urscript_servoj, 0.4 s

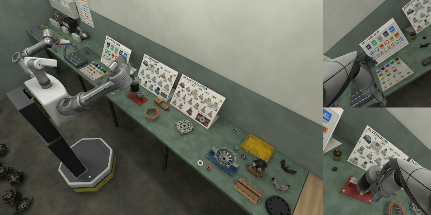R joints 118 65 -108 112 -102 61 -98, 593 -168 233, 0 0 -100, 99 -13 0, 8, tips 17 33 122, 18 68 124, 7 47 80, -11 43 71. L joints -10 85 43 138 87 -89 42, 432 458 305, 0 0 -100, -100 0 0, 104, tips 9 10 133, 25 -112 135, 6 -113 135, -11 -113 131. Torso joints 702. Base. Camera -96 -1156 1254, 49 44 -76, 68 -73 2
servoj([2.0612, 1.1309, -1.8786, 1.9484, -1.7767, 1.0731, -1.7018]) # right
rq_move(236) # right
set_thumb([0.017, 0.033, 0.122]) # right
set_index([0.018, 0.068, 0.124]) # right
set_middle([0.007, 0.047, 0.080]) # right
set_ring([-0.011, 0.043, 0.071]) # right
servoj([-0.1670, 1.4884, 0.7578, 2.4050, 1.5154, -1.5534, 0.7400]) # left
rq_move(0) # left
set_thumb([0.009, 0.010, 0.133]) # left
set_index([0.025, -0.112, 0.135]) # left
set_middle([0.006, -0.113, 0.135]) # left
set_ring([-0.011, -0.113, 0.131]) # left
set_torso([0.702])
set_base([0.000, 0.000, 0.0000])

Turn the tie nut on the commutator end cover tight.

servoj([2.0593, 1.1311, -1.8790, 1.9500, -1.7796, 1.0719, -1.6977]) # right
rq_move(251) # right
set_thumb([0.018, 0.038, 0.122]) # right
set_index([0.019, 0.062, 0.124]) # right
set_middle([0.006, 0.047, 0.080]) # right
set_ring([-0.011, 0.044, 0.071]) # right
